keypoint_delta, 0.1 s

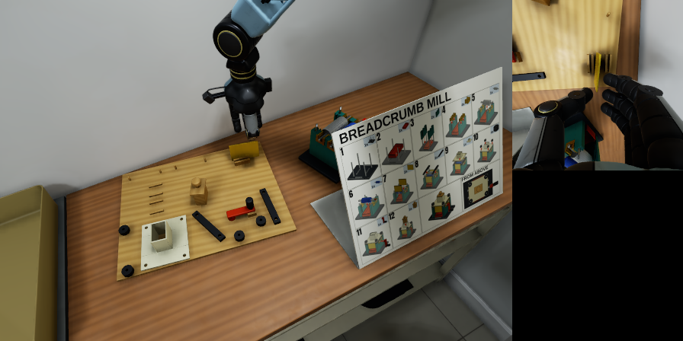R -61 526 632, -2 99 12, -21 -12 97, 16, tips 0 -21 175, 30 18 179, 0 18 178, -30 18 178. Base. Camera 653, -6 74 67, 100 8 0

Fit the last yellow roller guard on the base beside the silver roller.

R480510501500501498501500507t500500500i500500500m500501500r500500500 B500500500
